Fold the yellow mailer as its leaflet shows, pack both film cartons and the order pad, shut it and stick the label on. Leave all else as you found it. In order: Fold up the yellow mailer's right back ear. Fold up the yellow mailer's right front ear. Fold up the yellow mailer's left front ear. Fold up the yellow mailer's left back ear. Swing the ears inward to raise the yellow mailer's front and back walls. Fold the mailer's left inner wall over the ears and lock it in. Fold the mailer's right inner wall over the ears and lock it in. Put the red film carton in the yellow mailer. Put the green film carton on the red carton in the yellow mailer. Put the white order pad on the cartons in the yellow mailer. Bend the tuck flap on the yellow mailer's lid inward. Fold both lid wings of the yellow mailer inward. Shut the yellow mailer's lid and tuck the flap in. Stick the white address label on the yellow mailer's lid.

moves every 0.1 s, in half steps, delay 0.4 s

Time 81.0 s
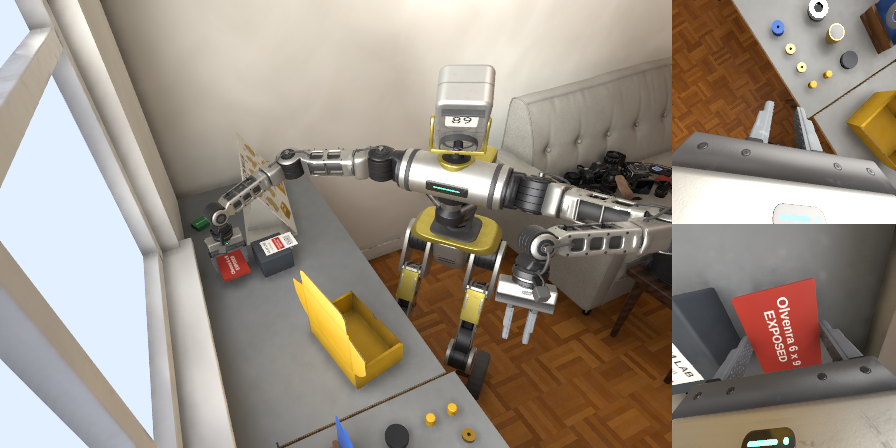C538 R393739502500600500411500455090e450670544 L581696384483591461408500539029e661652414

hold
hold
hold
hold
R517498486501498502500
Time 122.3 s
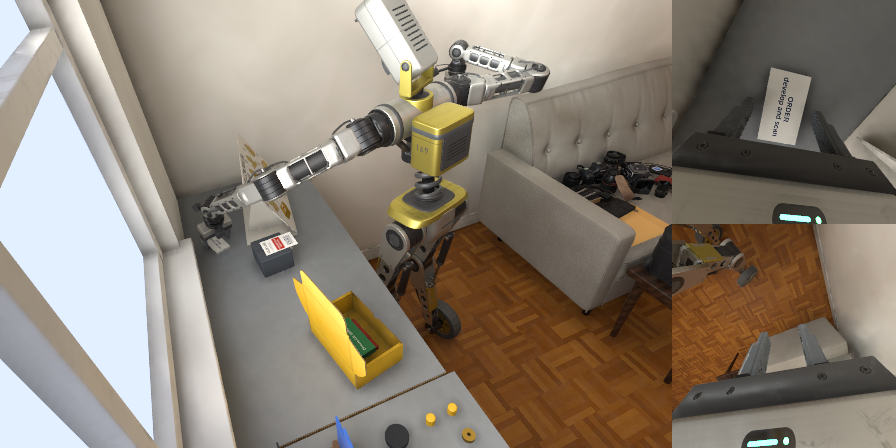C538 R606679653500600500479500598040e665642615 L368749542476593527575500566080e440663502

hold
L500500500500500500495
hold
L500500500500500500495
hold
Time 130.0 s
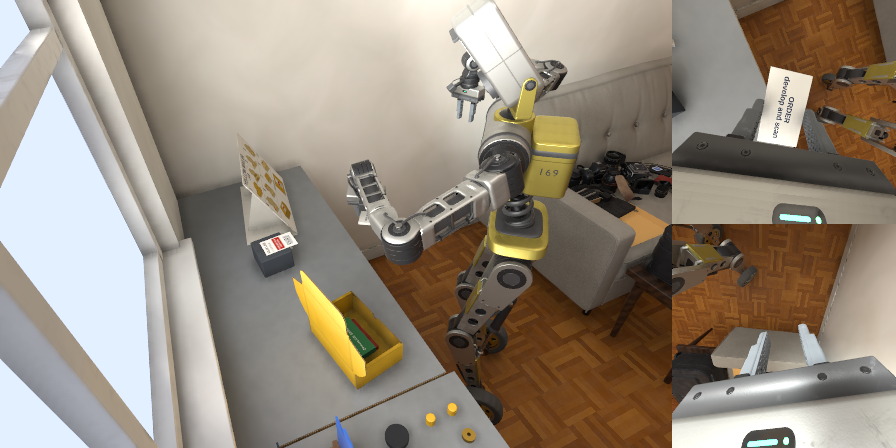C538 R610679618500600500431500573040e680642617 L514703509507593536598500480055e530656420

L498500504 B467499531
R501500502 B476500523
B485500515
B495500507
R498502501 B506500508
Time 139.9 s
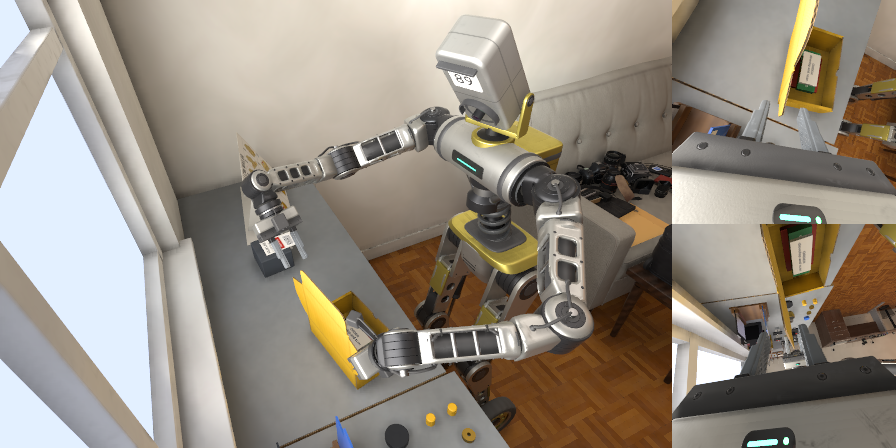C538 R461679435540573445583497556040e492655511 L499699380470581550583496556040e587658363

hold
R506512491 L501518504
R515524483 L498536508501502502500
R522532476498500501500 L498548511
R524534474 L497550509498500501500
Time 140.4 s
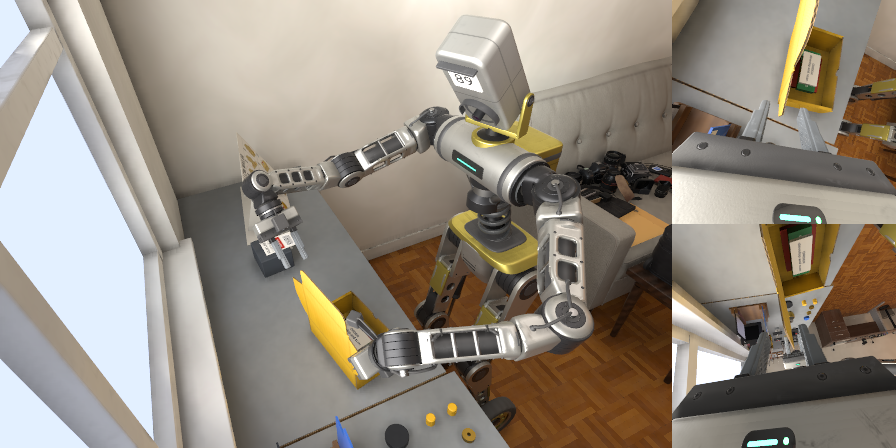C538 R461679435540573445583496556040e495658508 L499699380470581550583497556040e587658363

R522532476499500503500 L498550508
R518528481 L500542507498500501500
R509518489 L501524504
R503506498500500500480 L499508503501500502480
R500500500
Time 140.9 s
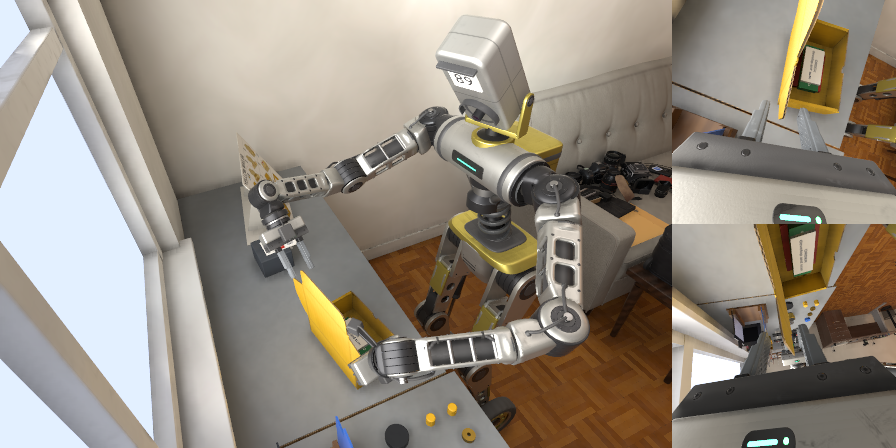C538 R465684431540573444583497555040e496664507 L498707382470581551584497555040e586662364

hold
hold
R500500500497500502480 L502500499499500498480
R505500504488500518500e507542522
R510502508479500533500 L500500500
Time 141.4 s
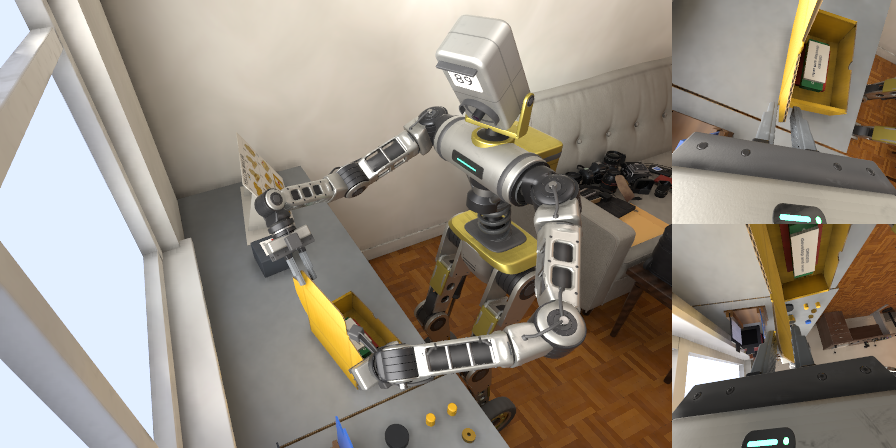C538 R468689428539573444583498556022e498667506 L498714383469581550584498555020e587664365

R512506511469500547500 L500500500
R514508510463500556500
R514510510461500560500 L500500500500500500500
R514512510461500560500
R513514508461500560500
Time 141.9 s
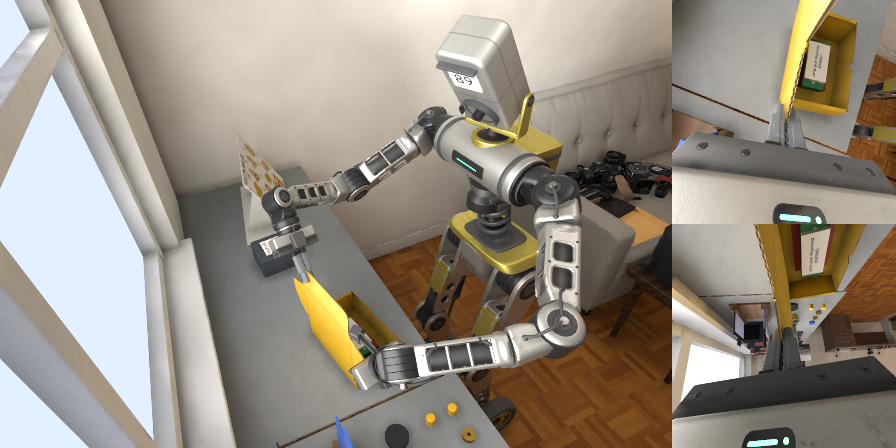C538 R469689428530573438583513555002e500675511 L498714383469581550583498555002e587664365

R510516508461498557500
R508516504465498555500
R505516504468500550500
R505516504470500544500
R504514502473500542500
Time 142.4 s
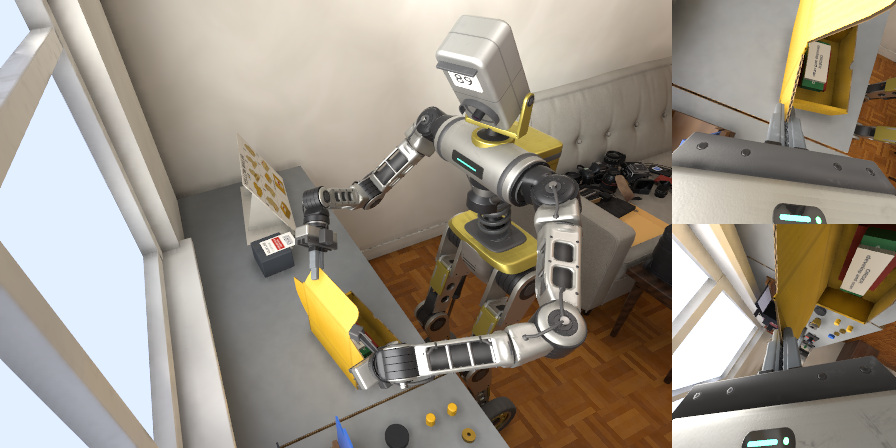C538 R473691431494552415559570539002e513696530 L498714383468581550584499555002e587664365

R503514501477500537500
R503512501477498534500
R502512499479500533500
R500512500481500532500e543522474
R499514498479500533500e565532440
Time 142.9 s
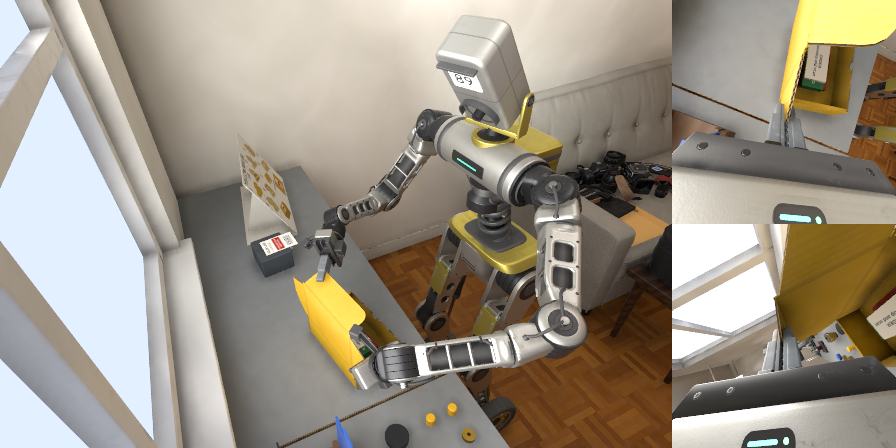C538 R475695432479518404520597513002e527707540 L498714383468581550584499555002e587664365

R499514498477500537500e564526423
R498516497474500544500
R497518495470500549500
R497516495469502547500
R497514495475502541500
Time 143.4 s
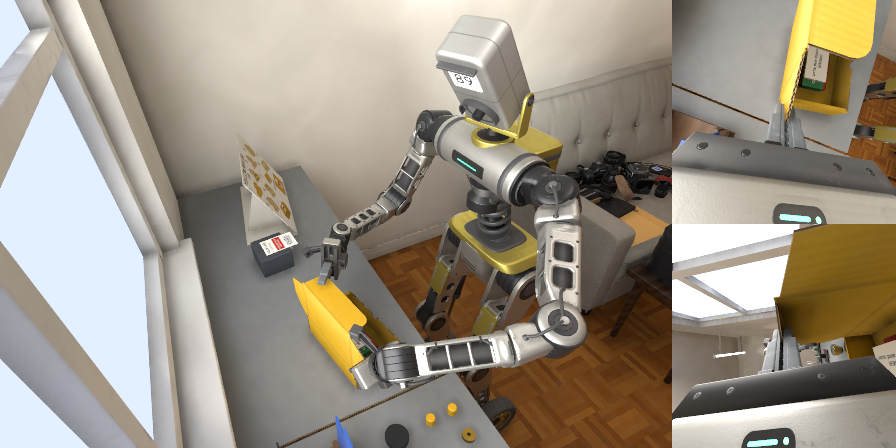C538 R474698432478490403489599493002e537711536 L498714383468581550583499555002e587664365

R499506498493500514500
R503496501513500484500
R507490503526500463500
R507488503530500456500
R504488502530498458500e477502580
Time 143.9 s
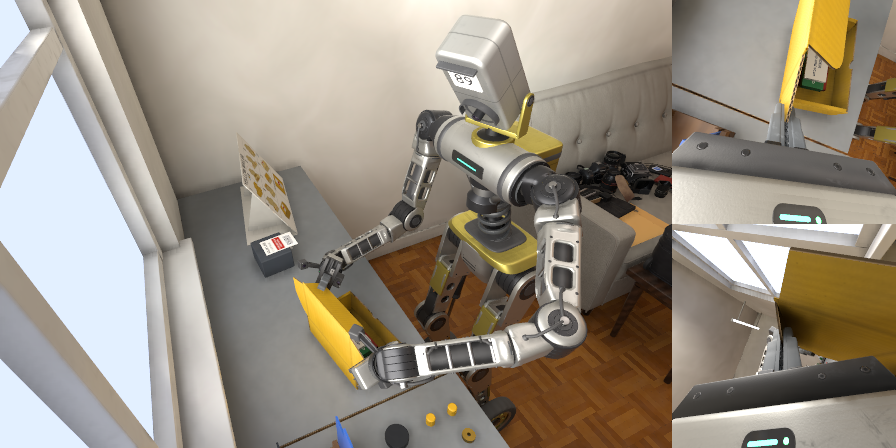C538 R473702432488457410452581467002e541710516 L498714383468581550583499555002e587664365

R504488502526498463500e452488580
R503490501523498466500e439476574
R503490501521498467500e440472557
R502488499523498466500e449476532
R502488499523498466500
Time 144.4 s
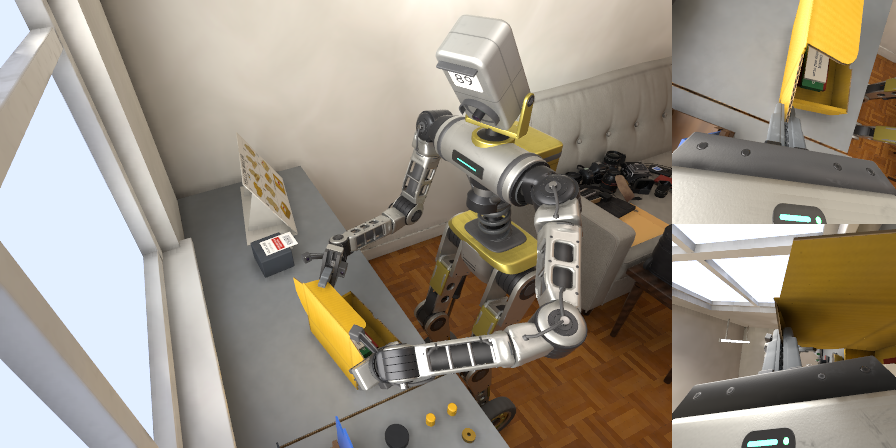C538 R474700432479479405476596484002e542713530 L498714383468581550583499555002e587664365

R501488497523498466500
R499490498521498467500
R499490498518498469500
R499492498516498473500
R501488509513498477500
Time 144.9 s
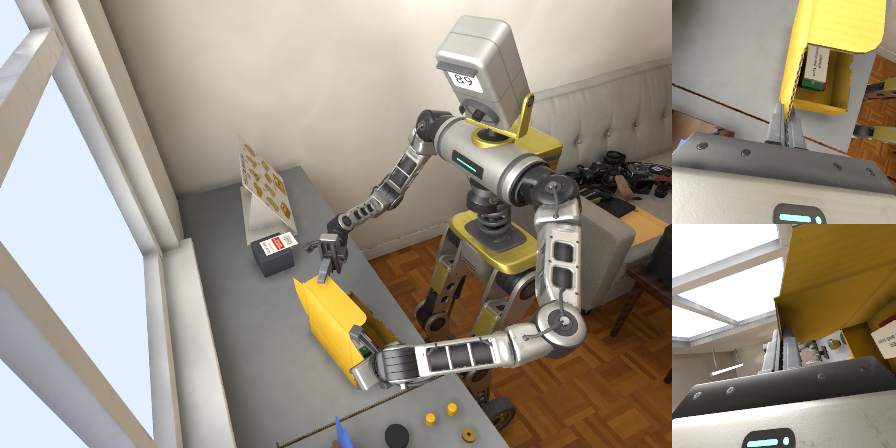C538 R475696432477510403511599508002e529707542 L498714383468581550584499555002e587664365

R502484525511498481524 L500500500
R502472547511490491500
R501466562510478501515
R492476549509464521500
R483494526503448541500
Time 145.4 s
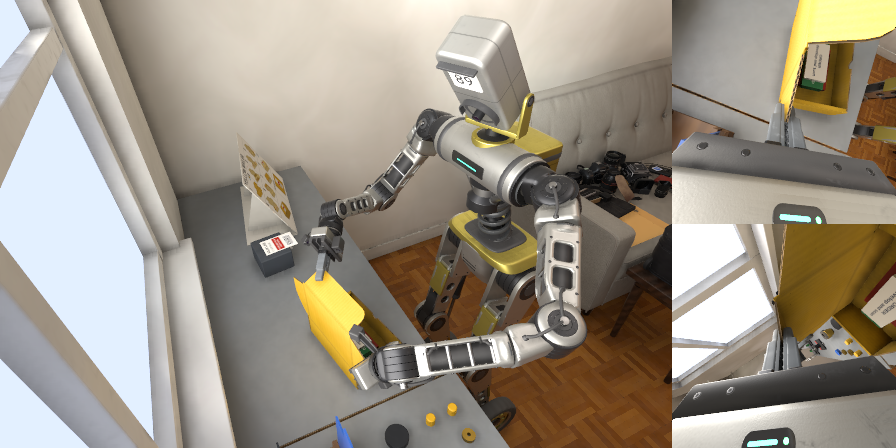C538 R474694432482531407535591523002e522704538 L498714383469581550584499555002e587664365

R478506510499440553500
R476510504497438557500
R477512501497438560500
R477512501497438560503
R478512503498438562500
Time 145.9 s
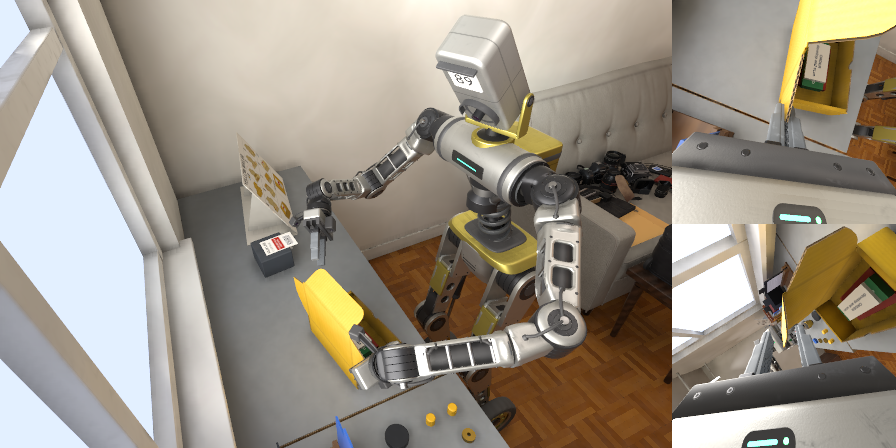C538 R473688444497540409525589538032e513696546 L498714383469581550584498555002e587664365

R478510503498438562503
R478512503498440559500
R478512503498440559500
R478512503499440560500
R476512504499440560500
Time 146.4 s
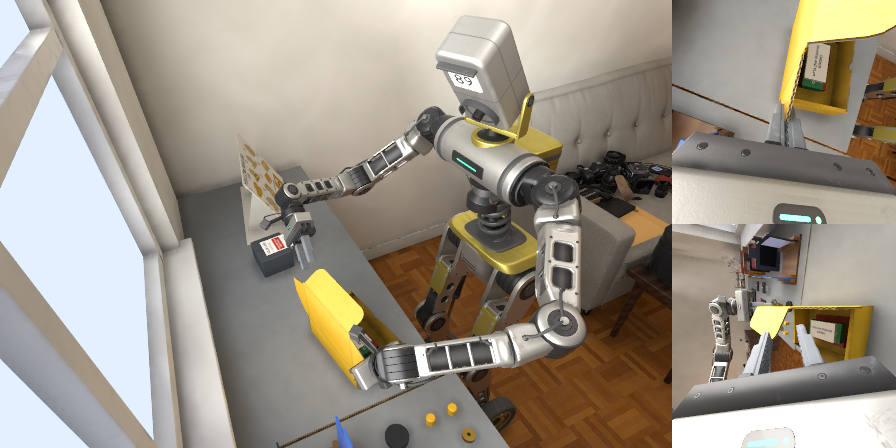C538 R466692445529546416449582527035e503686536 L498714383469581550584498555002e587664365

R478514503498438559500
R478516503498440559503
R481526501499446553500
R486542497498456544500
R496556493499472527500
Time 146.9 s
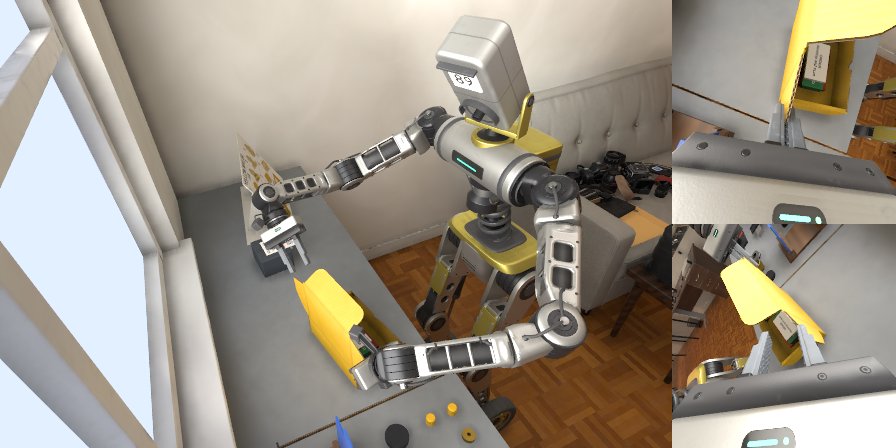C538 R460695446541565436410541484037e495671523 L498714383469581550584498555002e587664365

R503562493
R506558491499498503500
R504550492
R502532496
R502512499
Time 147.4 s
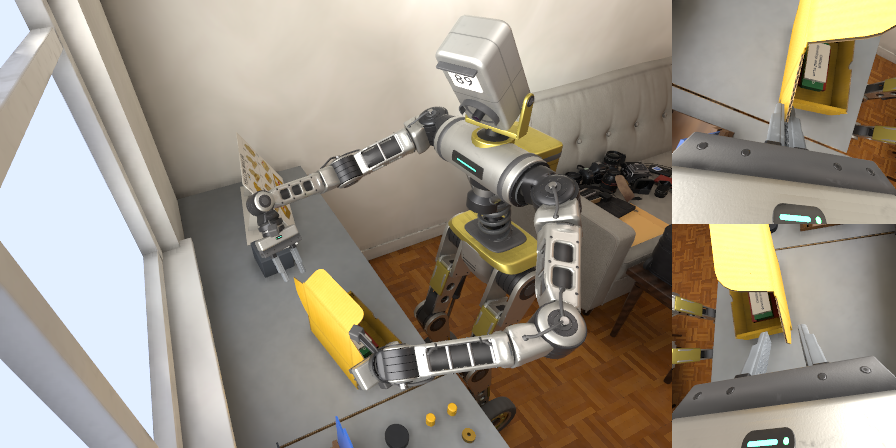C538 R456704445535580452417503444040e494665516 L498714383469581550584498555002e587664365

hold
hold
hold
hold
hold
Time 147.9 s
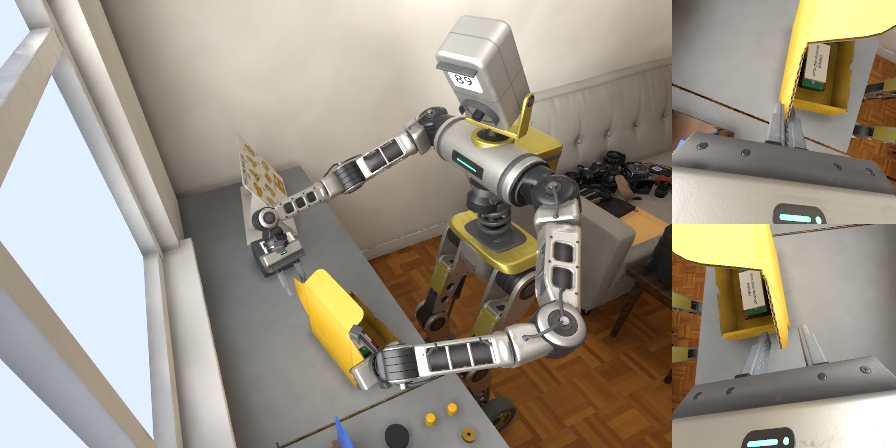C538 R457714444535581452418502443040e496669514 L498714383469581550584498555002e587664365

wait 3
R501500502500500500480
hold
R500500500
hold
R502500499500502500480 L500500500500496500500
R507500503499516503500 L505500504498484501500e527490489
R513500508498530504500 L511500509496470505500
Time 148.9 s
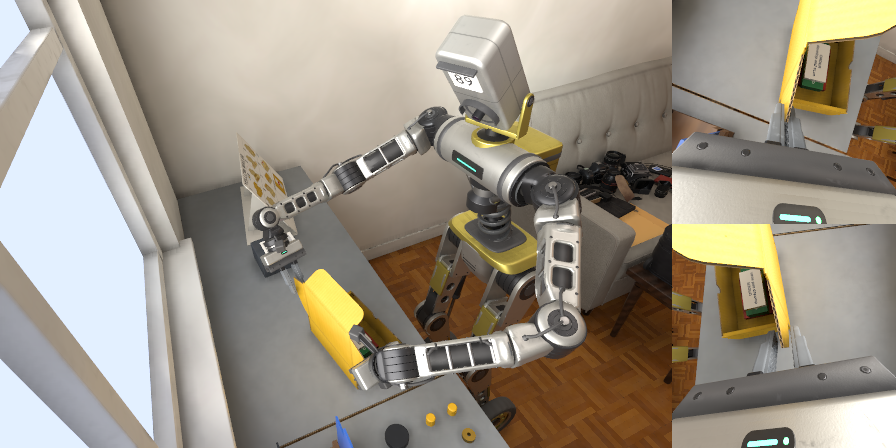C538 R458714444535581452418502443020e496669514 L498714383469581550584498555002e587664365

R518500509496540505500 L516502513496460505500
R520502508496546505500 L516502516496454505500
R522502504495548503500e523542571 L516502516498452504500
R522502504495548503500e526534560 L514504517498452504500
R523502502494548502500e527532547 L511504519501452504500
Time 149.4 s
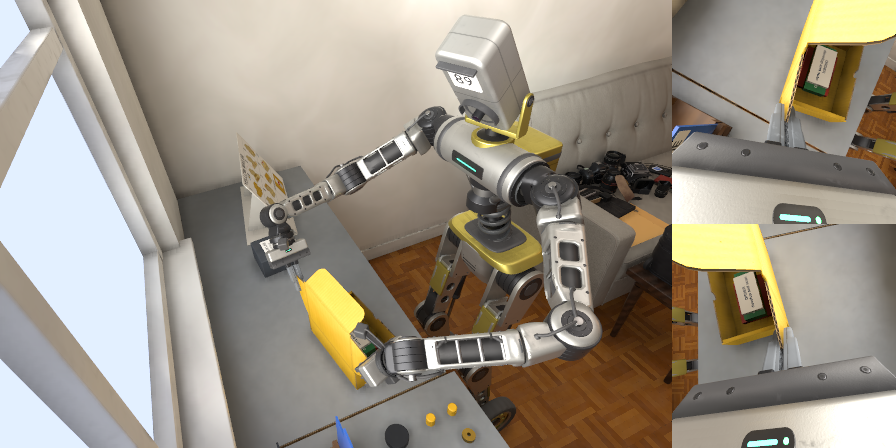C538 R459714445525581447410499456002e497675522 L500714384459581543574501567002e592663363

R522504500496548501500 L511504519501452504500
R522504497496548501500 L506504520501452504500
R521504496496548501500 L504504521502454503500
R520504494493548500500 L502504521503454505500
R519504492493546500500 L499506520503454505500
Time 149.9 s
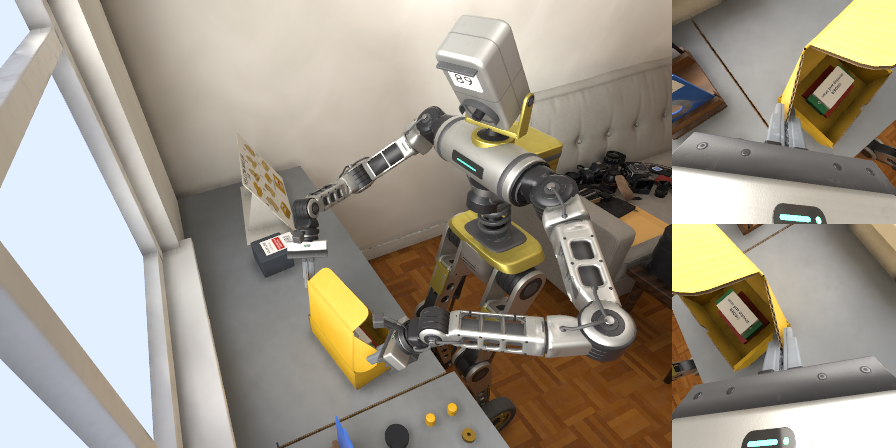C538 R465715447495578438400494501002e504687540 L503715389440578519537506593002e605661360

R521504491493546500500 L499506520503452505500
R519504489493546500500 L499506520503452505500
R519506489491546501500 L499506520503454508500
R519506489489546502500 L499506520503454508500
R521508491488544503500 L500508522501456512500
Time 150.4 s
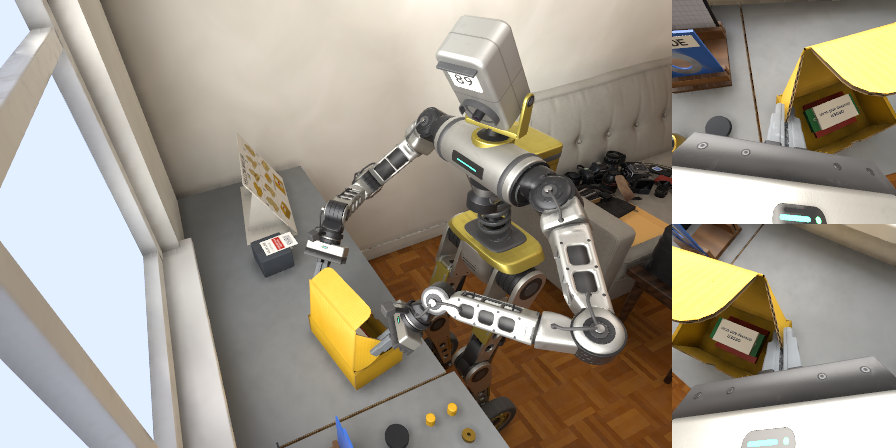C538 R470715446466574442411494545002e511695543 L504715394433574491493506600002e604667362

R522512493484540508500 L502512521499458517500e466548539
R521518498479530519500 L508520519491470526500e487544535
R522526504474516529500 L516526516482484534500e511542531
R520530508474504537500 L519532514477494537500e527538526
R518534512475500538500 L518534509474500537500e527534523
